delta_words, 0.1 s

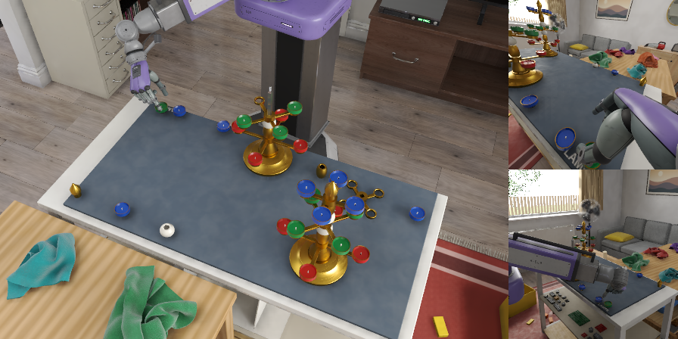R -291 1080 1224, 50 86 -7, -13 -1 -99, 35, tips 15 10 122, 16 85 123, 6 36 87, -8 31 78, -18 32 70. Base. Camera 1163, 0 76 65, 100 0 0

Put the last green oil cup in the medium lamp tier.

R left 13 down 17 away 24 tipaway 0 open 1t500500500i500500500m500500500r500500499l500500500 B500500500
